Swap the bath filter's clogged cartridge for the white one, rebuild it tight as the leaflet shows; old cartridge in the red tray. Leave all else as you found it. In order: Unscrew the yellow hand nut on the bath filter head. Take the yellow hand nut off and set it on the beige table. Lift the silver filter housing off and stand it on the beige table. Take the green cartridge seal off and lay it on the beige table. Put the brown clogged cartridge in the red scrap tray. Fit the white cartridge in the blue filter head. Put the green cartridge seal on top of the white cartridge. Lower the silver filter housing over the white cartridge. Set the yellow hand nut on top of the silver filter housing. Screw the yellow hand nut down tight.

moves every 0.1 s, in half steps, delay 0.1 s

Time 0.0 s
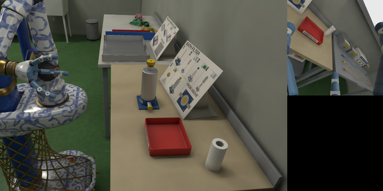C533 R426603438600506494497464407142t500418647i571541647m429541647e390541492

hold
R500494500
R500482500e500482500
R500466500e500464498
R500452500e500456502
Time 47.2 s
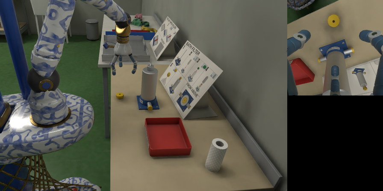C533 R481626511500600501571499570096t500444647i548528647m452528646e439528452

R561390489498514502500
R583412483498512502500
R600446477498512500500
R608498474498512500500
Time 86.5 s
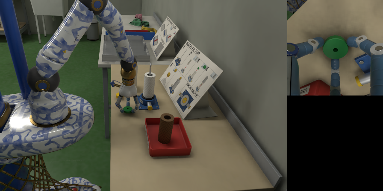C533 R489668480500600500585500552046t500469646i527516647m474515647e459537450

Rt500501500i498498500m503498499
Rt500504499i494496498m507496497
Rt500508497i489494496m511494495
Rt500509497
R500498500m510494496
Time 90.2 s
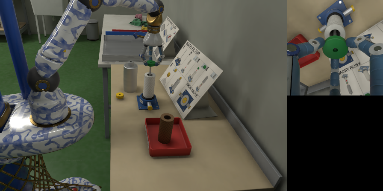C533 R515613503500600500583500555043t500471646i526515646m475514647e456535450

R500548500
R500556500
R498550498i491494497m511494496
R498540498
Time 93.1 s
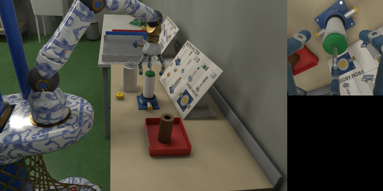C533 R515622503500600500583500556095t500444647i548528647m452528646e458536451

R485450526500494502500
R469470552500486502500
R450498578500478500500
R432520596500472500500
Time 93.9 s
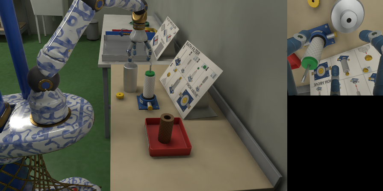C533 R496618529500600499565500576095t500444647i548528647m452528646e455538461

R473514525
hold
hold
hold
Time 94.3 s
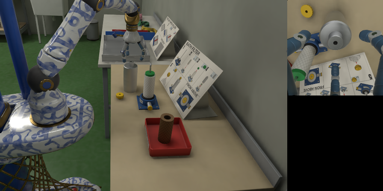C533 R490622536500600500561500580095t500444647i548528647m452528646e455539465

R500522500
R500546500
R500556500500498500500
R500556500500498500500
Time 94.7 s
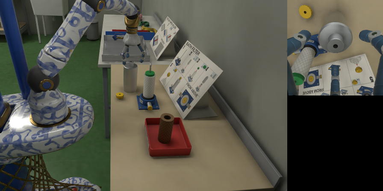C533 R490626536500600500561500580095t500444647i548528647m452528646e456540466

R498552498
R500546498
R500526500
hold
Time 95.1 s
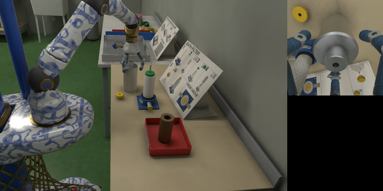C533 R490638536500600500560500580095t500444647i548528647m452528646e458543468

hold
hold
Rt500506500i496498500m504497500
hold
Ri496497500m504497500
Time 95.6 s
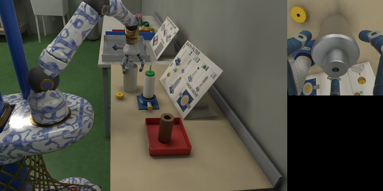C533 R490639536500600500560500580091t500447647i546527647m454527646e459543468

Rt500505500i496497500m505497500
Ri496498500
Rt500505500i495498500m504498500
Rt500505500i495498500m504498500
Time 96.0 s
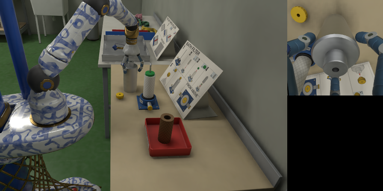C533 R490639536500600500560500580079t500453647i542524647m459524646e459543468

Rt500505500i496498500m504498500
Rt500499500i501500500m504498500
Rt500506499i493495499m507496499
Rt500520495i476486493m523487493
Rt500532490i462478484m536479485
R500492500t500535488i458476481m540477481
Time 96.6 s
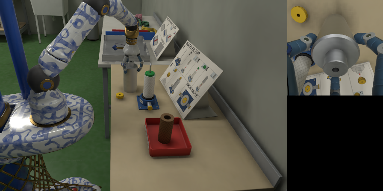C533 R490639536500600500560500580072t500456646i539523646m463521646e459543468

R500478500i459476481
R502450498
R504420496i460475481
R507394493500502500500
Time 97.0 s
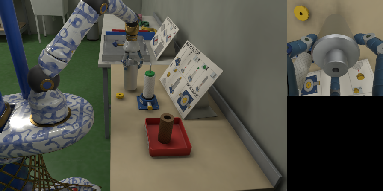C533 R490632536500600500560500580071t500457646i538523646m463521646e457542467

R515378486500506502500
R522372477500512502500
R529374469500516500500
R538378462498518500500
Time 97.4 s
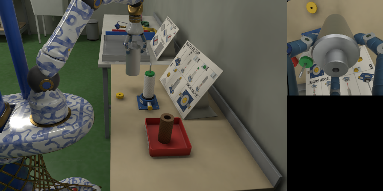C533 R493606532500600501565500576071t500457646i539523646m463521646e453537463

R543384453498520500500
R548390442500520500500
R553398432500520500500
R556414423498518500500
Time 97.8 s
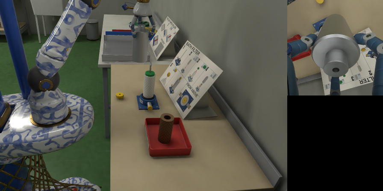C533 R503582521499600501575500566071t500457646i539523646m463521646e452535459

R557438417498516500500
R548472426498514498500
R530512446498510498500
R515526472500506500500
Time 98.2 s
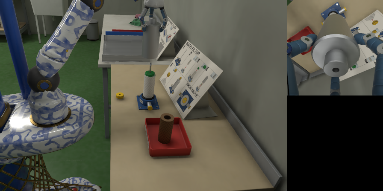C533 R514572505500600500582500557071t500457646i539523646m463521646e456536456

R505514489
hold
hold
hold
R500510498
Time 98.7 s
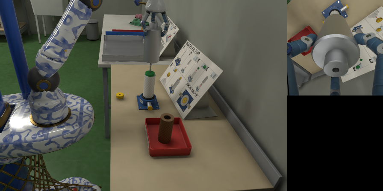C533 R515575503500600500583500556071t500457646i539523646m463521646e455535453

R500528496
R500550496
R500568498e498496484
R500584500
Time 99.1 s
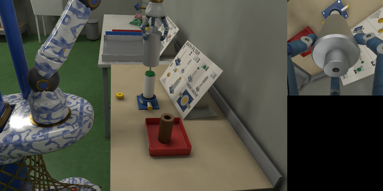C533 R515582503500600500583500556071t500457646i539523646m463521646e454534451

R500596500
R498600500
R498598498i460474481m538477481
R500582498
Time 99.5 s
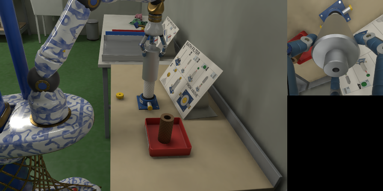C533 R515603503499600500583500556071t500457646i539523646m463521646e455534449

R500562498
R498540500
R498526500
R500518500
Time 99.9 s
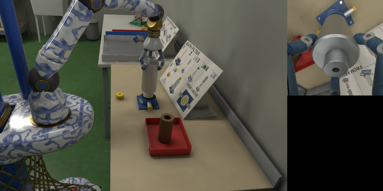C533 R515618503500600500583500556071t500457646i539523646m463521646e457535450

R500516500
R498510500
hold
R500496498
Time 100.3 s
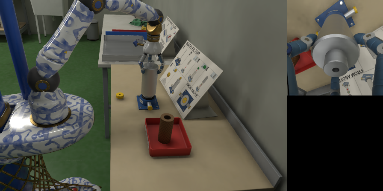C533 R515623503500600500583500556071t500457646i539523646m463521646e458536450

hold
hold
hold
R500508500
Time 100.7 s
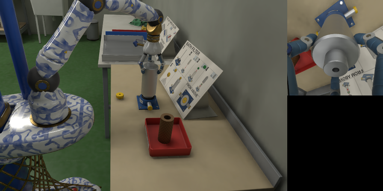C533 R515623503500600500583500556071t500457646i539523646m463521646e458536450

R500522500
R500528500
R500526498
R498514498
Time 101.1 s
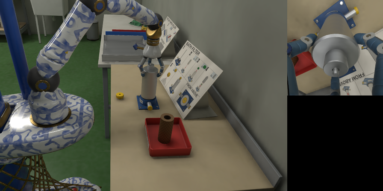C533 R515628503499600500583500556071t500457646i539523646m464521646e459537451

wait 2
R500504498t500526492i469479488m530482488
Rt500509498i489492498m511493498
Rt500499500i500500501m500500501
Rt500499500i501500500m499500500
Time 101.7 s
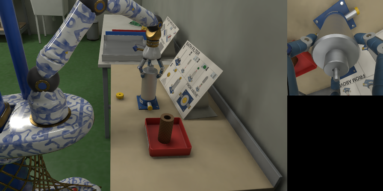C533 R515629503500600500583500556072t500456646i540523646m463522646e460537451

Rt500499500i501501500m499500500
Rt500498500i501501500m499501500
Rt500494500i504502500m494503500
R500500500t500493500i505503500m492504500
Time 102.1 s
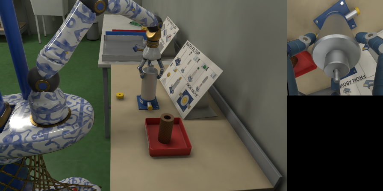C533 R515629503500600500583500556078t500454646i542525647m461523646e460537451

Rt500495500i504502500m495503500
Ri501500500
Ri499499500
hold
R500492500
R500456500
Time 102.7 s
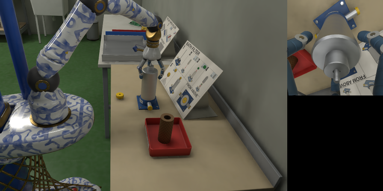C533 R515629503500600500583500556088t500448646i545526647m455526646e460538451

R498416500498498500500
R490394503498496500500
R479394508500494500500
R453420515500492500500
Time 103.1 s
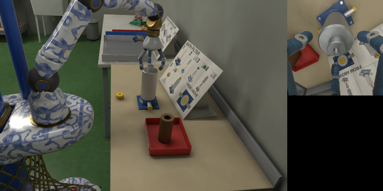C533 R514614503500600500582500557088t500448646i545526647m455526646e455534450

R428454522500490500500
R410504526500488502500
R402552525500486502500
R412584520500486500500
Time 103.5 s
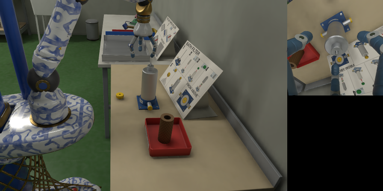C533 R500604507500600500578500563088t500448646i545526647m455526646e445529449

R423600516500486500500
R439612511500486502500
R451618507500486502500
R464618504500488500500e541522524
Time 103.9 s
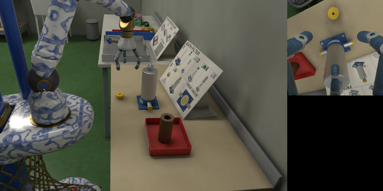C533 R483626511500600500571500571088t500448646i545526647m455526646e442528450

R474616503500490500500
R486594502502492502500
R492568501502494500500
R498536498
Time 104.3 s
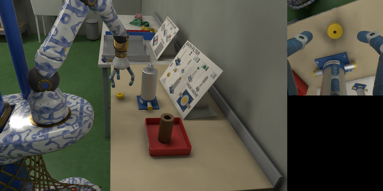C533 R478650511500600499565501576088t500447646i545526647m455526646e451534456

hold
hold
R500498500
R500504500t500503500i497499500m502498500
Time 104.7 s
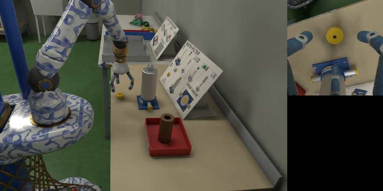C533 R477654511500600500564500577088t500447646i545526647m455526646e453535458

R498528500t500509500i493496500m507495500
R496552498t500503500i496498500m504497500
R496562498500498500500t500514499i483490497m518490497
R496556498t500503500i497498500m503499500
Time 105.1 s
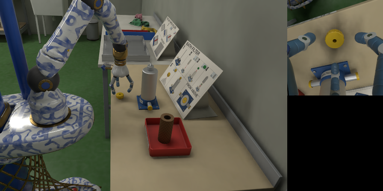C533 R477660511500600500564500577077t500453646i541523647m460523646e456538461

R498532498t500504501i498499501m501499501
R500510500i503502501
hold
hold
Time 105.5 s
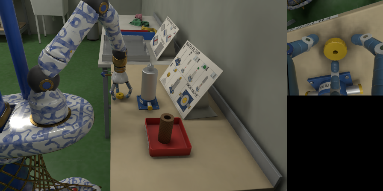C533 R476668511500600500563500577066t500459647i535520647m464520647e458541465

Rt500503500i498498500m503499500
Rt500506500i496497500m505498500
Rm505497500
Rt500506500i496498500m505497500
Rt500506500i496498500m505497500
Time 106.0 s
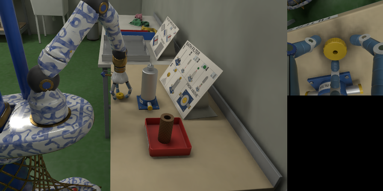C533 R476668511500600500563500577058t500464647i533518647m468519647e458541465

Rt500506500i496498500m505497500
Rt500506500i496498500m505497500
Rt500506500i496498500m505497500
Rt500506500i496498500m505497500
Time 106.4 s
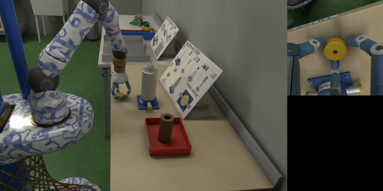C533 R476668511500600500563500577045t500472647i528516647m474515647e458541465

Rt500506499i496498500m505497499
Rt500501499i496498500m501499499
Rt500503499i499499500m503498499
Rt500514494i485491493m517489492
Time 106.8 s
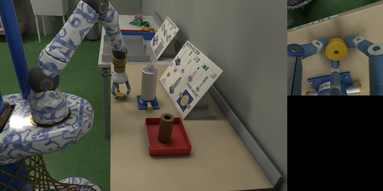C533 R476668511500600500563500577038t500475647i525514647m476514647e458541465

Rt500525488i472484484m530482482
R500498500
R500484500
R500466500
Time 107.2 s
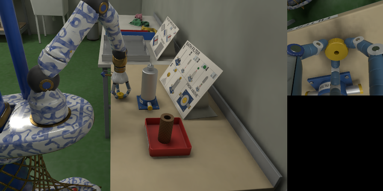C533 R476668511500600500563500577034t500477646i524513646m478513646e458541465

R502442500
R506420499500494500500
R512406499500466500500t500524488i471484483m529481481
R518402496500434502500t500527486i468482480m533480478
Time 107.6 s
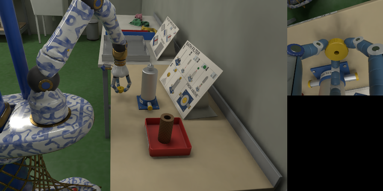C533 R477656511501600500562500578034t500477646i524514646m478514646e453536459

R524410495500412500500t500530483i465480476m536478474
R528422497498400500500t500531482i464479474m537477472
R530430497498396500500t500530482
R532436495500396500500
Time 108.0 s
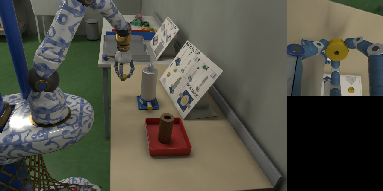C533 R482637510501600500507500600034t500478646i523514646m478514646e450531449

R532440495500396500500
R534444494498396500500
R538448494498396500500e527512473
R539448492500396500500e533516472
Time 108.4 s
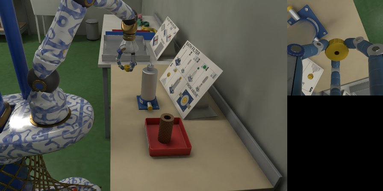C533 R488623509500600500435500576033t500478646i523514646m478514646e452531443

R543450491500398498500
R545452491500398498500
R549454489500398500500
R555456486500398500500
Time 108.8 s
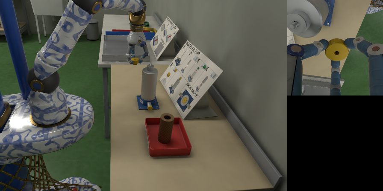C533 R497612508500600500400500509033t500478646i523514646m478514646e458535438

R563462483500402498500
R565472483500410498500
R553492486500430500500
R537510490500450500500
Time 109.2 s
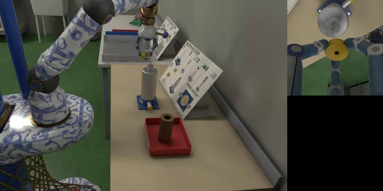C533 R510604504500600501420500440033t500478646i523514646m478514646e468541434

R517512494500474498500
hold
R500500500t500528485i466480477m534478475
Rt500522489i472484484m528481482
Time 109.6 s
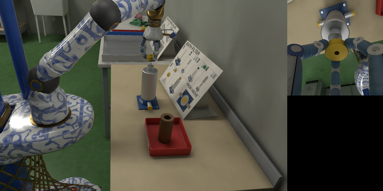C533 R515605503500600501436501423033t500478646i523514646m478514646e472545434

R500502502t500521490i473484485m527481483
R500510504
R503518506m528482483
R502520504
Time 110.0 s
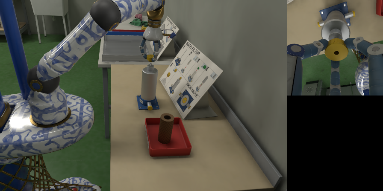C533 R515606503500600501436501423034t500478646i523514646m478513646e472545434

R500518502
R500516500
R500516500t500524488i471484483m529481481
R500510500t500522489i473485485m528482483
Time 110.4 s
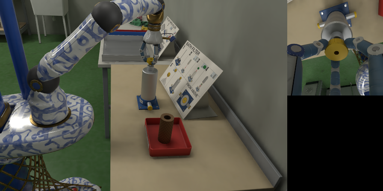C533 R515610504500600501436500423034t500478646i523514646m478513646e473546434

Rt500525487i470482481m531480479
Rt500528485i467481478m534479476
Rt500530482i464479474m537477472
R500506502500508500500
R502506500500548500500e496496504
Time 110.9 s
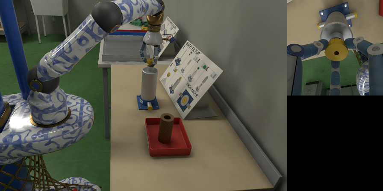C533 R515611504500600501436501423034t500478646i523514645m478513646e473546434

R502504498500590500500t500530483
R504504498500610502500
R502504498500614502500
R502504496500614500500
